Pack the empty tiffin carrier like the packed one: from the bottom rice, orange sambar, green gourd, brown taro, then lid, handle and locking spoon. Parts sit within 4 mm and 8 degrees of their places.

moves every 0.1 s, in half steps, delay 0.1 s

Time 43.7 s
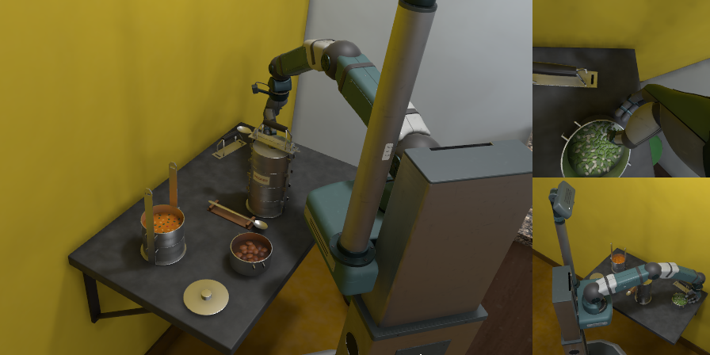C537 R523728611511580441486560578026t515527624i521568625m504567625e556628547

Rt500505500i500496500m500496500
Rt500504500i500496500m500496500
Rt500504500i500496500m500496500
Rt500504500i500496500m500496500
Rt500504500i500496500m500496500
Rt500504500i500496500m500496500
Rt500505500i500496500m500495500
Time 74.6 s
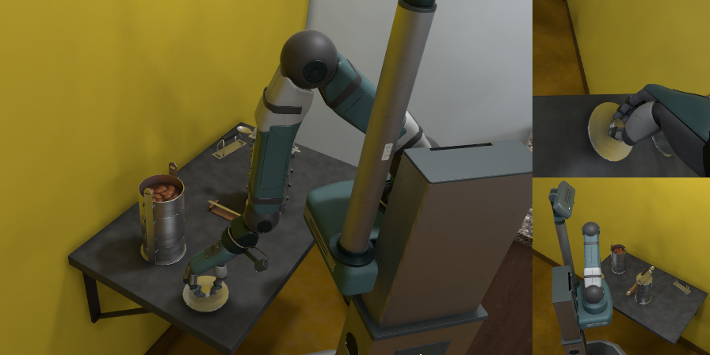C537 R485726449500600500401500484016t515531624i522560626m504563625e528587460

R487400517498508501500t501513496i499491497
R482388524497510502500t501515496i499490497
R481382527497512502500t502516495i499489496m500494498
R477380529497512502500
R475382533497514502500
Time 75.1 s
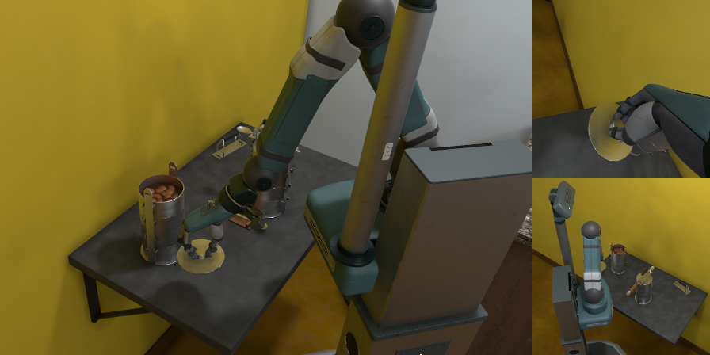C537 R480698455498600497400498493015t515531624i522560625m504562625e552569467

R472384539497514502500
R466390549497516502500
R457400561498518501500
R445422573500518500500
R433448581503516498500
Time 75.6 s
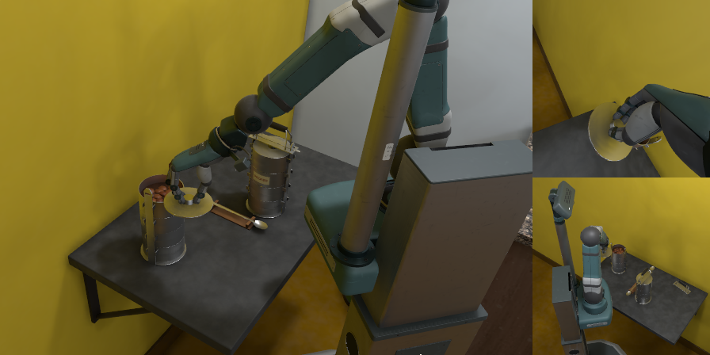C537 R470671468496600495400497508015t515531624i522560625m504562625e568562471

R431474581505512497500
R435494571507506496500
R449502556505504497500
R464504541505502497500
R480502525
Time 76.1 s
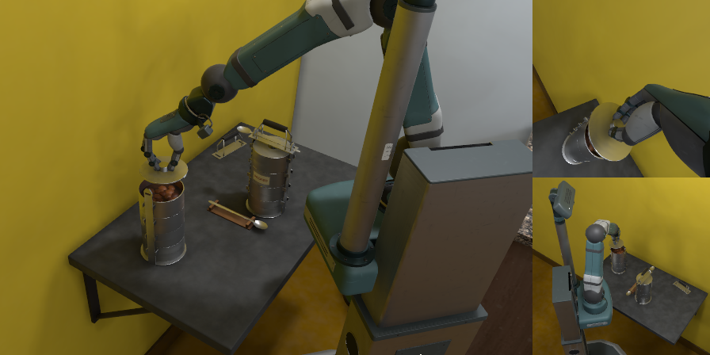C537 R456668484500600499401500514015t515531624i522560625m504562625e558566475

hold
hold
R501500502
hold
hold
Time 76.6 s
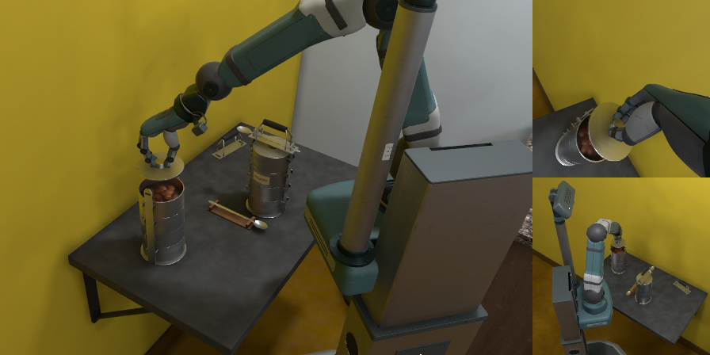C537 R455669486500600500401500514015t515531624i522560625m504562625e556567475

hold
R502498499
hold
R502506499
R503518498499502503500
R503528498500502504500
R502532499
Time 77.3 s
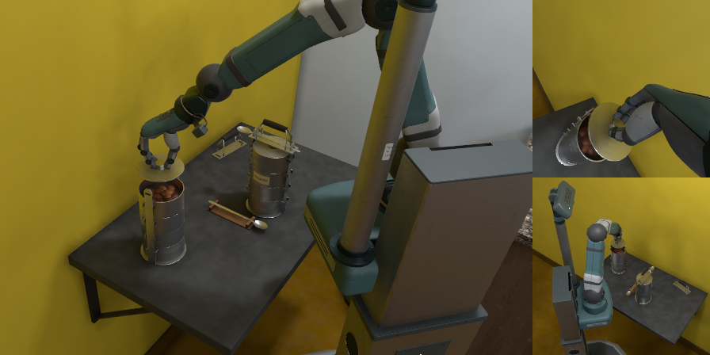C537 R455671486499600500401499514015t515531624i522560625m504562625e556567475

R503534501
R500534500500500500500
R500534500
R500532500
R500526500
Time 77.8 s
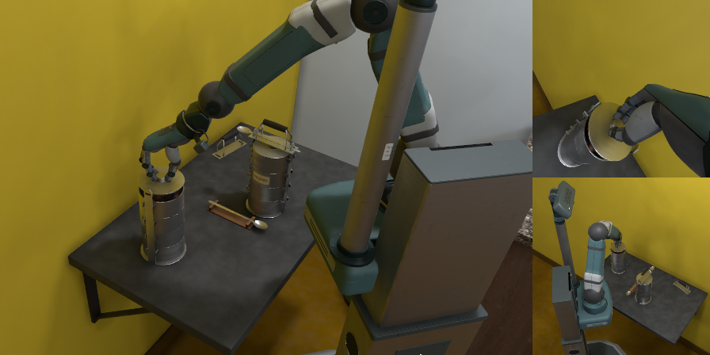C537 R455680486498600500401498514015t515531624i522560625m504562625e550569476

R503520501
R502512499
hold
R500502500
hold
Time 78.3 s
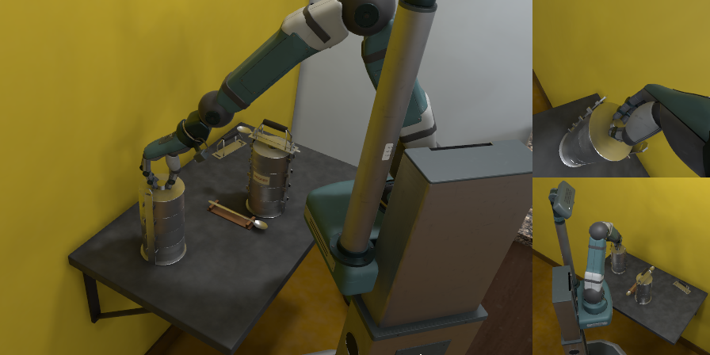C537 R455684485498600500401498514015t515531624i522560625m504562625e549570476

hold
Rt501508498i499495499m500497499
Rt500499500i500499500m500499500
Rt500498500i500502500m500502500
Rt500496500i500504500m500504500
Rt500490500i500513500m500511500
Rt500486500i500515500m500512500
Rt500486500i500511500m500509500
Rt500489500i499504500m500503500
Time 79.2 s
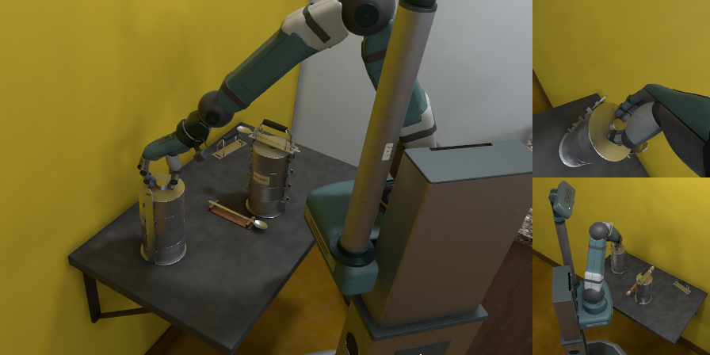C537 R455684486498600500401498514042t515518624i522575626m504575626e549570476

Rt500493500
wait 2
Rt500499500
Rt500501500
Rt500502500
R500488500
R500466500t500503500
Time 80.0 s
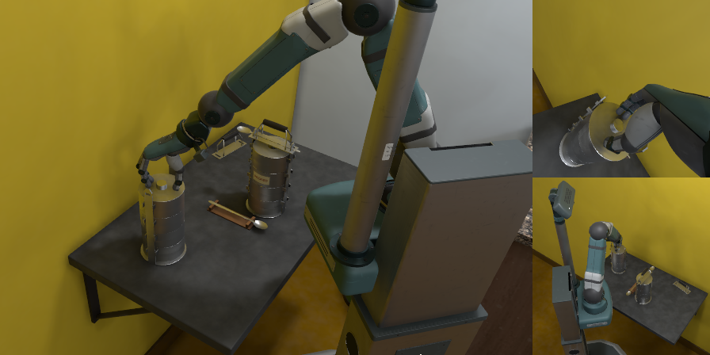C537 R455684486498600500401498514047t515514624i521575626m504575626e549570476

R502448508496506500500t500504500
R505442525490520499500t500504500
R506452543482534496500
R507470561475546496500
R509482568472554495500
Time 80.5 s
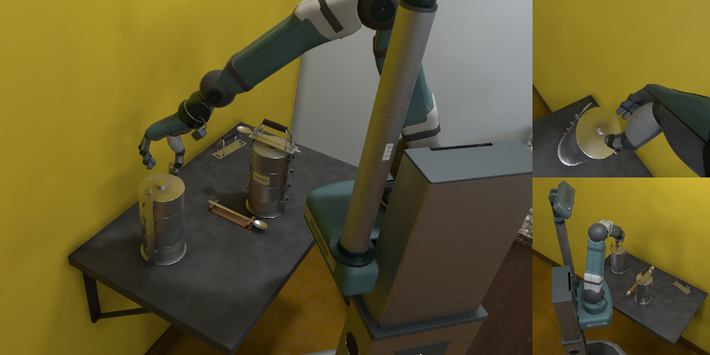C537 R456672491499600491405502531042t515518624i521575626m504575626e556567478

R511488572469558494500
R512490574470560496500
R515496574471560498500
R517500575473558497500
R520506576473558497500
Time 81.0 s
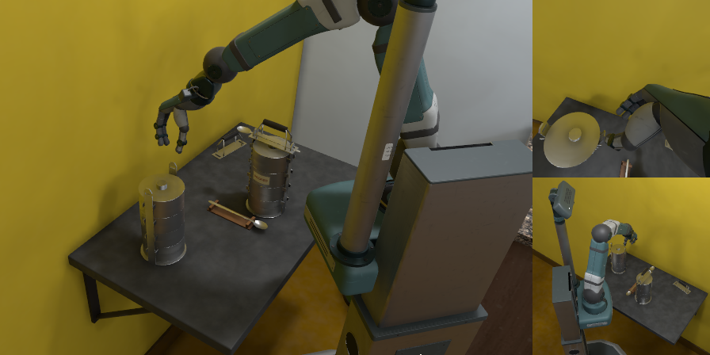C537 R459669508490594467433519572042t515518624i521575626m504575626e556568483

R521512578474560499500
R523518577475560500500
R526522577477560499500
R527524576477560499500
R527528576477562499500
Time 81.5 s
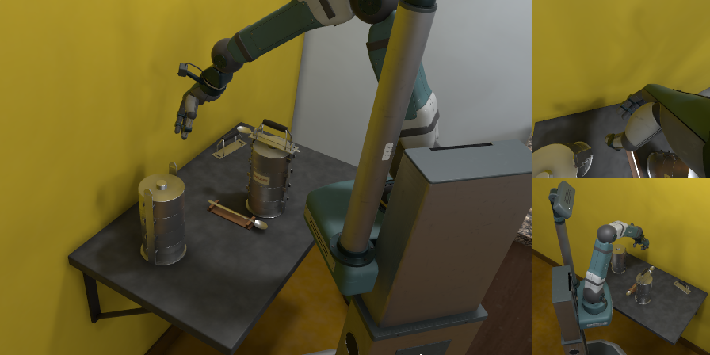C537 R464673526469585457479538590042t515518624i521575626m504575626e554570490

R529532576477562499500
R530536577479562500500
R530538577479562500500
R531540575479562500500
R531542575481562499500
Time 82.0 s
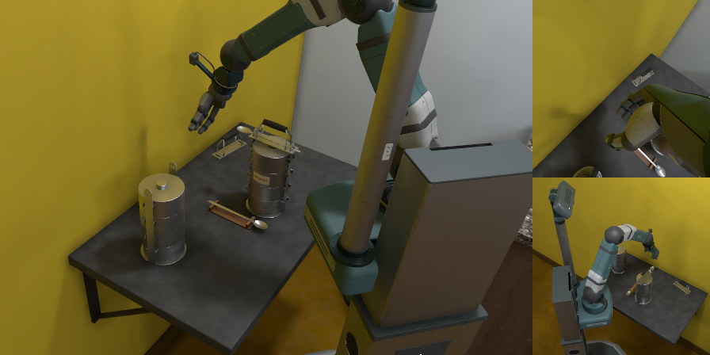C537 R470682545446577464528556578042t515518624i521575626m504575626e551575499

R531540575482562501500
R532540576482562501500
R531540575483562498500
R529542576483564498500
R527542576484564500500
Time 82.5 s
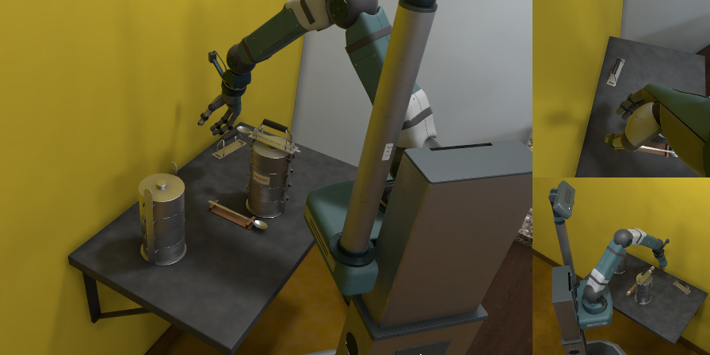C537 R477692565433573487563566542042t515518624i521575626m504575626e547583510

R529542576486564499500
R528540574485564497500
R526542575486564496500
R525542576486564496500
R524542574488564495500
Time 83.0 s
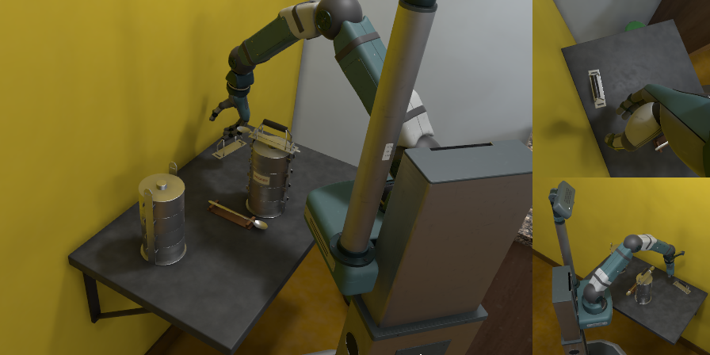C537 R485704587437575519574566486042t515518624i521575626m504575626e544596523

R523538570488560495500
R519534563491552496500
R514528549494540497500
R510520534496528498500
R506510519497518499500
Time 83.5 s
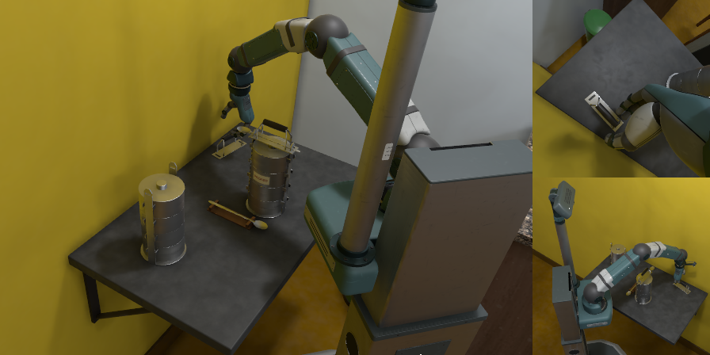C537 R490712602451579536564561453042t515518624i521575626m504575626e542610532

R503504510
R501500502500502500500
hold
hold
R500500500
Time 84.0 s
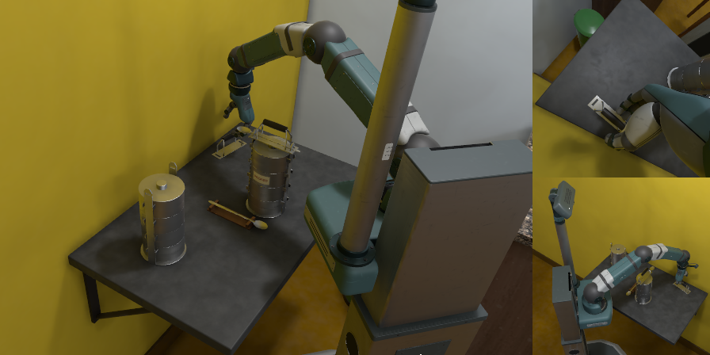C537 R491713604454580538562560449042t515518624i521575626m504575626e542612533

hold
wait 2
R500516500
R500532500
R501542502
R501540502
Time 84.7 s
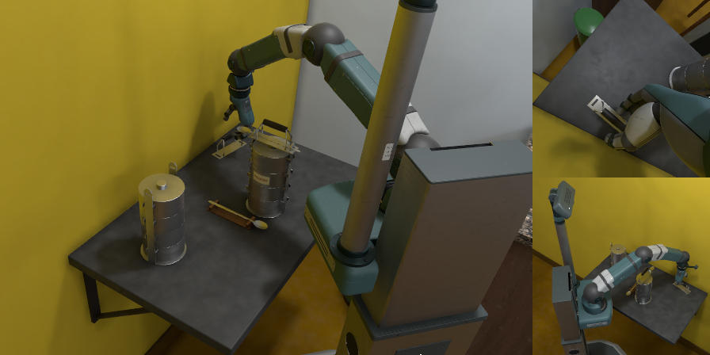C537 R490717604454580538562560449042t515518624i521575626m504575626e541615534

R502536499
R500528500
R500516500
hold
hold
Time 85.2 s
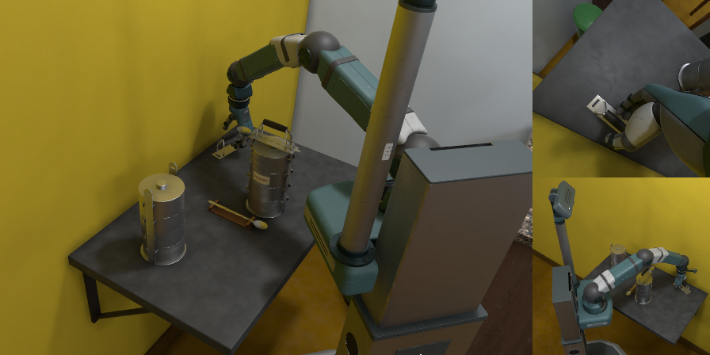C537 R491725604454580538562560449042t515518624i521575626m504575626e540619535

hold
Rt500504500i500493500m500494500
R500500500
Rt500504500i500493499
Rt500504500i500493499m500494499
Rt500504500i500494500m500494500
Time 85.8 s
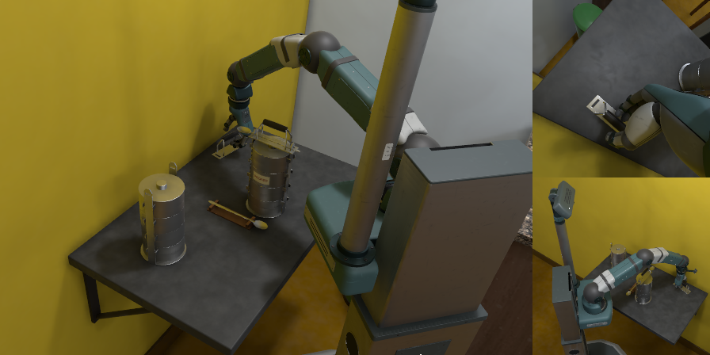C537 R491725604454580538562560449032t515522624i521568625m504569626e540619535

Rt500504500
Rt500504500i500496500m500495500
Rt500504500i500494500m500495500
Rt500504500i500494500m500495500
Rt500505500i500494500m500495500
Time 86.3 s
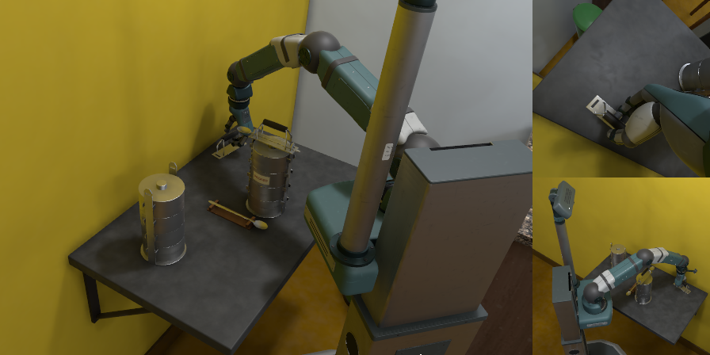C537 R491725604454580538562560449018t516528624i521560626m504561625e540619535

Rt500505500i500495500m500494500
Rt500502499i500497499m500499499
Rt500508498i500494498m500498499
Rt501514496i500491496m501497498
Rt501517495i499489496m501495498
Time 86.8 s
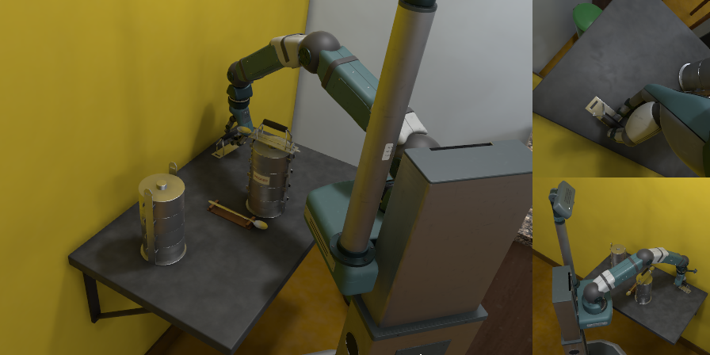C537 R491725604454580538562560449014t515529625i521557626m504558626e540619535

hold
Rt501517495i499488496m500494497
hold
hold
hold
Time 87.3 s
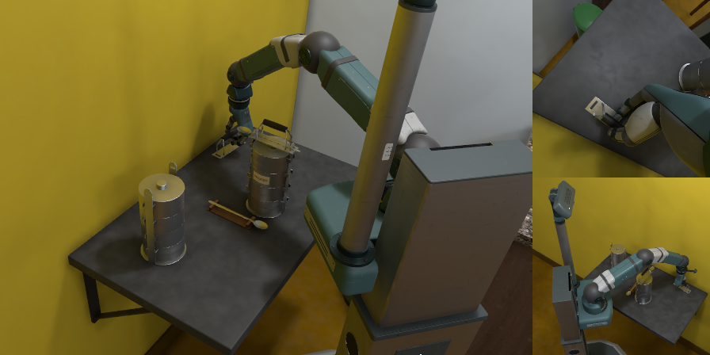C537 R491725604454580538562560449012t515530624i521556626m504558625e540619535

hold
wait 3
R500496500
R500482500
R500466500
R500450500
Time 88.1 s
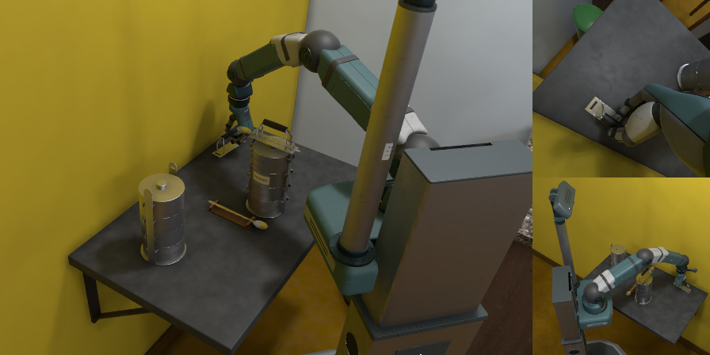C537 R491721604454580538562560449012t515530624i522556626m504558625e541617535

R500442500t503517495
R502446499
R502458499
R500476500
hold
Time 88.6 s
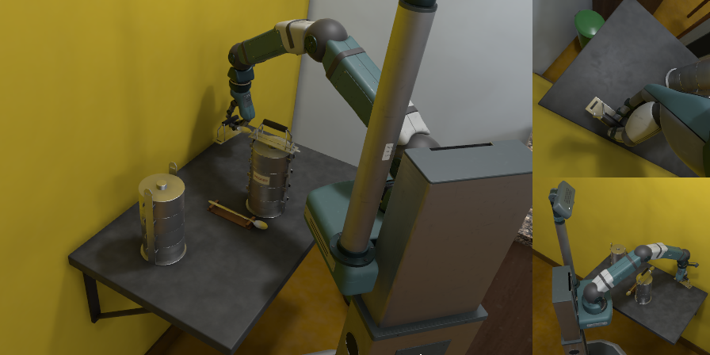C537 R491710604454580538562560449013t516530624i522556626m504558625e542610533

hold
hold
hold
R496492489500492500500
R492484474500480500500
R489474460500466500500
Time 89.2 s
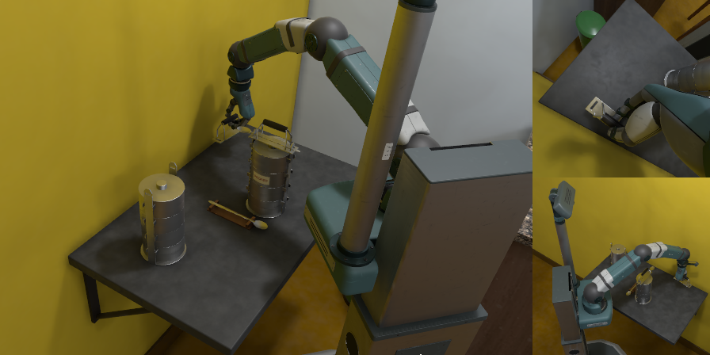C537 R490708601451580535565560453013t516530624i522556626m504558625e542607531

R486468451500458500500
R482464444500452500500
R478462437501446502500
R478460437501444502500
R478460437500444500500
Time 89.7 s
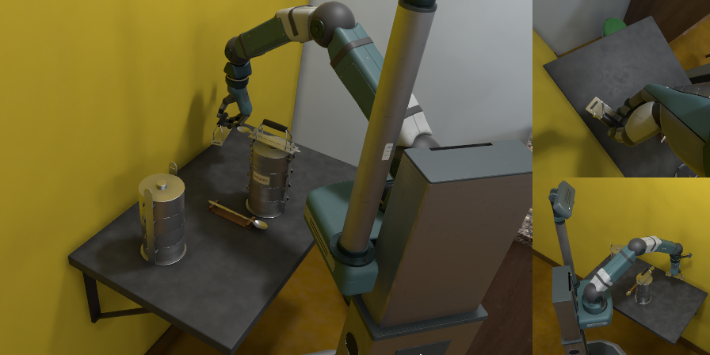C537 R484699586440579512578561486013t516530624i522556626m504558625e543595522

R478460437500444500500
R478460437500444500500
R479460438500444500500
R479462438500444500500
R477462439502444499500
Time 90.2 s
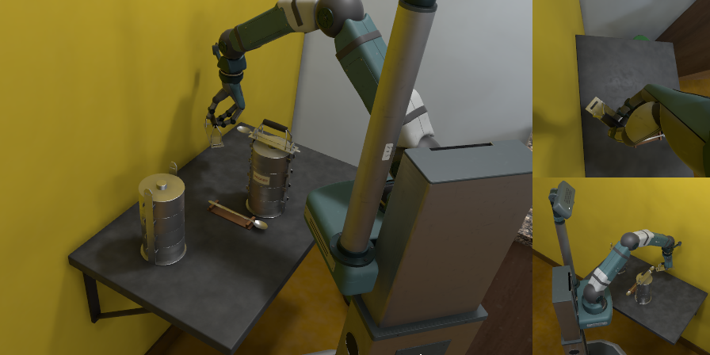C537 R478689569442579482575561526012t516530624i522556626m504558625e544586513

R476462438502444499500i499488495m500495499
R476462438502444499500
R476462438502444499500
R477462439502444499500
R477462439502444499500
